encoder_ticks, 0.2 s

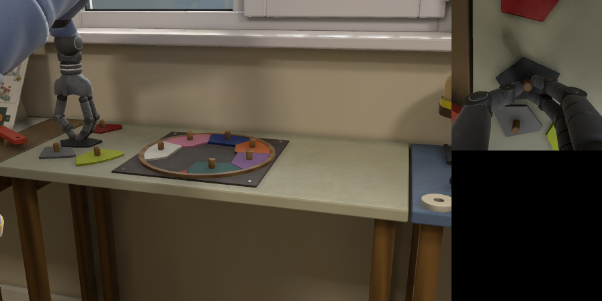R joints 118 -11 -117 96 -55 24 -102, 625 291 29, 0 1 -100, 49 -87 -1, 9, tips 0 -18 177, 15 16 178, -15 12 178. Torso joints 593. Base. Camera -231 -1037 455, 72 63 -31, 65 -76 -2
3395,1927,721,3138,1423,2325,889,9,0,-18,177,15,16,178,-15,12,178,593,0,0,2048

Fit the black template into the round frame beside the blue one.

3395,1927,721,3138,1423,2324,888,8,0,-19,177,15,16,178,-15,7,178,593,0,0,2048
